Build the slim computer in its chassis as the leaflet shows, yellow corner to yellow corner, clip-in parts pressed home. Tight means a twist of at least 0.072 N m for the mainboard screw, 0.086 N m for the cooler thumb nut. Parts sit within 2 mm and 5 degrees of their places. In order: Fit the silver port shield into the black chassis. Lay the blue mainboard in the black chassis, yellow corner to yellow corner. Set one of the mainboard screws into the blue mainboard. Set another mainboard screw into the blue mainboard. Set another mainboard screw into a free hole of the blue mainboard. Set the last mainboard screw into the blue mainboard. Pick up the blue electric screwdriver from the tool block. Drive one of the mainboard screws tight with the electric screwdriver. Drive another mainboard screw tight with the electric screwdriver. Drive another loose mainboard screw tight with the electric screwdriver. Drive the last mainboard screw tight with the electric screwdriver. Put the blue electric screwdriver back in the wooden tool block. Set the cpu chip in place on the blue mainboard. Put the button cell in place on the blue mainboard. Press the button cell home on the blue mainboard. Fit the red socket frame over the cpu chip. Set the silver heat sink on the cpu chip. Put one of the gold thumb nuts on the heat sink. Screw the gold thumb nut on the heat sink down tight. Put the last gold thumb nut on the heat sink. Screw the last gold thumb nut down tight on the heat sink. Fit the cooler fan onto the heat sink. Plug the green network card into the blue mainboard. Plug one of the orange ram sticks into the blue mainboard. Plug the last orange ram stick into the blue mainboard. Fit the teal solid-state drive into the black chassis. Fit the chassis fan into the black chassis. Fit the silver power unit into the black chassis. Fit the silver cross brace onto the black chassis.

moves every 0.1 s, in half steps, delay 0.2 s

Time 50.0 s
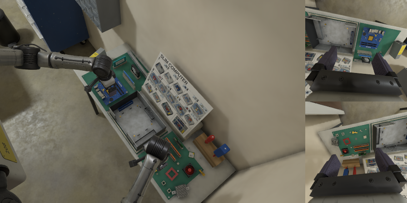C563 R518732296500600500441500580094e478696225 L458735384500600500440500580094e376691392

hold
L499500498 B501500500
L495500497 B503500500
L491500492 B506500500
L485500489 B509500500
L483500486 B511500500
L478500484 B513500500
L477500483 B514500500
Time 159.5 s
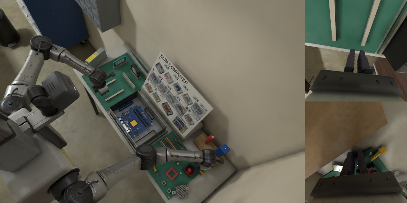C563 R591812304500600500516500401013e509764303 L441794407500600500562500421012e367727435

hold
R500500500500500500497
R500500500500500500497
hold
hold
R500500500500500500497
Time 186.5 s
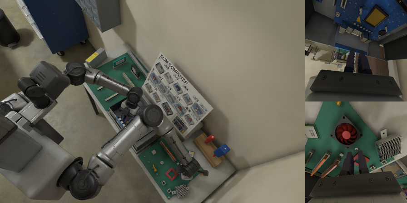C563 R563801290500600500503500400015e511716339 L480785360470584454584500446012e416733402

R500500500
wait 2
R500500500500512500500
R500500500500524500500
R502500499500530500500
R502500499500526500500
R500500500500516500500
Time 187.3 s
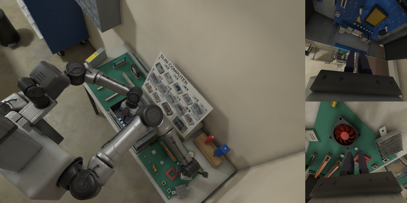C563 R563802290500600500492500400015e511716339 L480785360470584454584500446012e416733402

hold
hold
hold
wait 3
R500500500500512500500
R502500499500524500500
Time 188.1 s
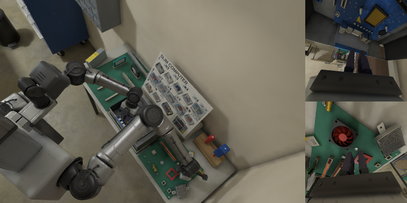C563 R563802290500600500482500402015e511716339 L480785360470584454584500446012e416733402

R502500499500530500500
R500500500500526500500
R500500500500516500500
hold
hold
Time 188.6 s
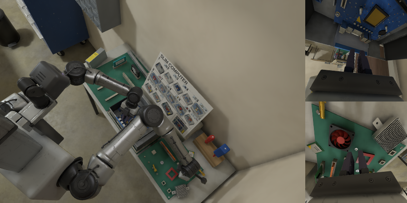C563 R563802290500600500464500407015e511716339 L480785360470584454584500446012e416733402

hold
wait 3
R500500500500488500500
R500500500500476500500
R501500502500470500500
R501500502500474500500e498494501
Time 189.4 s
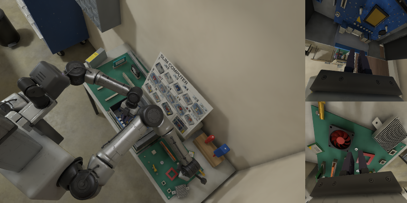C563 R563802290500600500465500406015e511716339 L480785360470584454584500446012e416733402

R498500501500484500500
hold
R500500500
hold
hold
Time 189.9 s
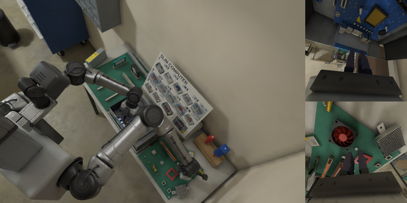C563 R563802290500600500482500402015e511716339 L480785360470584454584500445012e416733402

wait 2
R500500500500512500500
R500500500500524500500
R500500500500530500500
R500500500500526500500
R500500500500516500500
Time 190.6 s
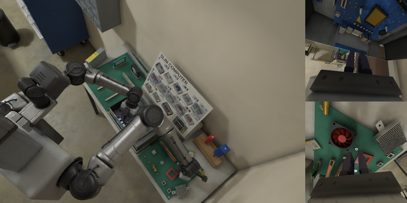C563 R563802290500600500472500404015e511716339 L480785360470584454584500446012e416733402

hold
hold
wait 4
R500500500500484500495
R500500500500466500500
R500500500500446500500
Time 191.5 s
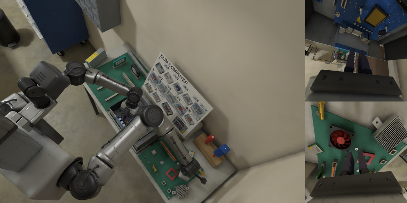C563 R564802290500600500462500407015e511716339 L480785360470584454584500446012e416733402

R500500500500436500500
R498500501500430500500e498500501
R498500501500428500500
R498500501500428500500
R500502500500428500500
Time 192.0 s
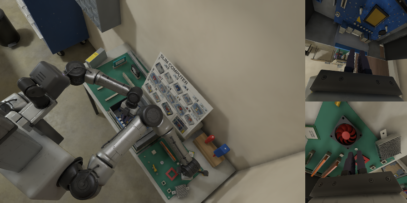C563 R563802290500600500509500400009e511717340 L480785360470584454584500446012e416733402

R498502501500428500500
R498500501500428500500e500500503
R500500500500428500500
R500500500502428499500
R500500500500428500500
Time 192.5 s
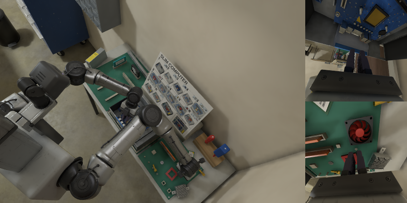C563 R563802291500600500563500422009e510718340 L480785360470584454584500446012e416733402

R498500501500428500500
R498500501500428500500
R500500500500432500500e498504501
R500502500500444500500
R500502500500460500500
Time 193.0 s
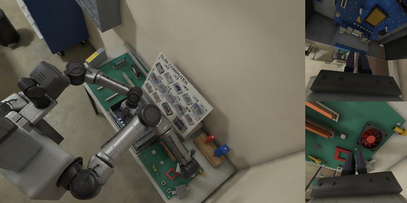C563 R563802291500600500597500476009e509720341 L480785360470584454584500445012e416733402

R500500500500478500500
hold
hold
hold
hold
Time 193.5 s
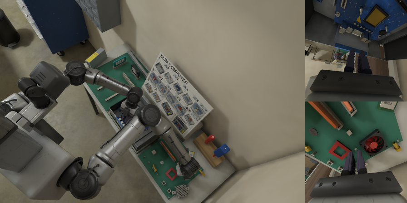C563 R563802291500600500599500514009e509721341 L480785360470584454584500446012e416733402

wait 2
R501514489
R502528477
R500532479
R499528490
R500526497
R500524500
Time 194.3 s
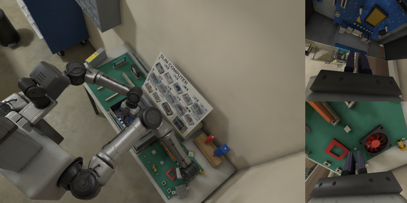C563 R563806288500600500599500513009e511724339 L480785360470584454584500446012e416733402

R500514500
R500506500
hold
hold
R500500500500500500497
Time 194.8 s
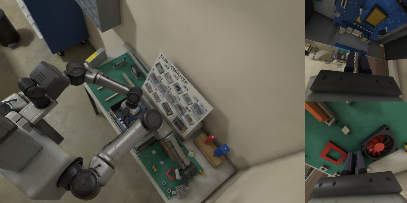C563 R563811287500600500599500513009e511728338 L480785360470584454584500446012e416733402

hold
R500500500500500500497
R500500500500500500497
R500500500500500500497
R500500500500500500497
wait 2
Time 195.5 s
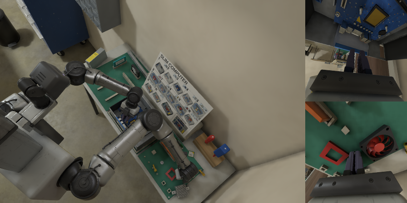C563 R563811287500600500599500513002e511728338 L480785360470584454584500446012e416733402

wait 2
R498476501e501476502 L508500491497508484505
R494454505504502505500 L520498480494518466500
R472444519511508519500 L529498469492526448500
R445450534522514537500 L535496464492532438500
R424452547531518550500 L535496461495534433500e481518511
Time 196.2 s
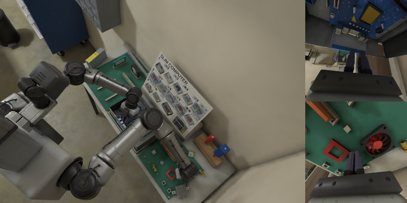C563 R563806288499600501599501513001e512723339 L481785358477586454580490441016e415734403

R414452554533520559500 L535496461498534433500e484518509
R412452558533520562500 L537494460502534432500e484522506
R414450556531518563500 L538494462506534431500e487524503
R413448555529518567500 L535494461509534431500e489522502
R413448555528516569500 L535492461513532433500
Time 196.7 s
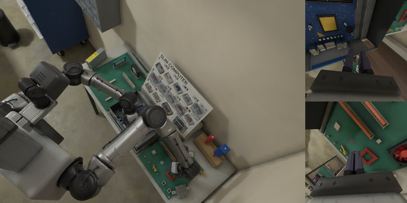C563 R547795298465590524593536504002e514710336 L490784349510588453546454424017e411739405

R417446554525514568500e511476485 L535492461516530433500
R421448553522512565500e519464473 L535492461520530432500
R436456542518508554500e517468474 L535490461523528432500
R454468529514504541500e513482481 L535490461526524432500
R475484514507502523500e506496492 L534490463529520435500
